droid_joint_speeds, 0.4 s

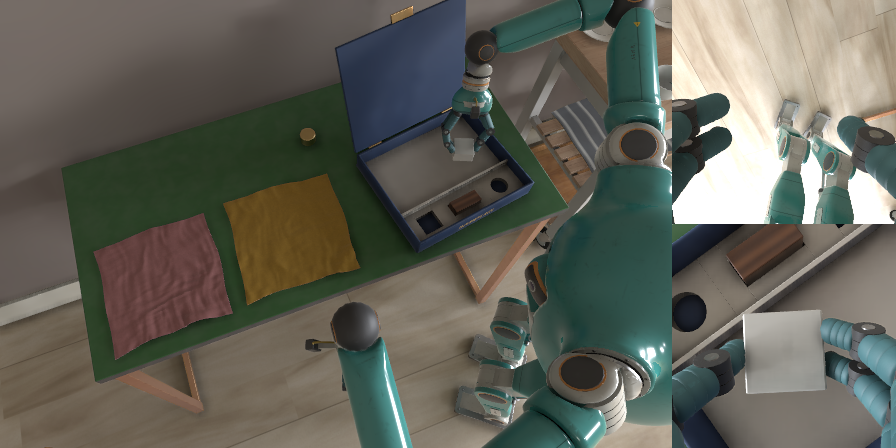R joints 107 104 -91 118 128 -69 9, 380 -290 118, -14 44 -89, 95 30 0, 41, tips 0 -29 145, 12 29 147, -12 29 146. L joints 82 83 -39 115 -80 103 -17, 440 296 168, 0 0 -100, 34 -94 0, 66, tips 0 42 146, 12 -41 147, -12 -41 147. Torso joints 411. Base. Camera 377 489 1151, 18 -41 -90, -93 -38 -2

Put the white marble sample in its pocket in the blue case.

[0.17, -0.96, 0.04, -0.34, -0.02, -0.18, -0.18, 0.79, 0.000, 0.000, 0.000, 0.000, 0.000, 0.000, 0.000, 0.000, 0.000, -0.01, 0.00, 0.00, 0.00, 0.00, 0.00, 0.00, 0.47, 0.000, 0.000, 0.000, 0.000, 0.000, 0.000, 0.000, 0.000, 0.000, 0.001, 0.000, 0.000, 0.000]
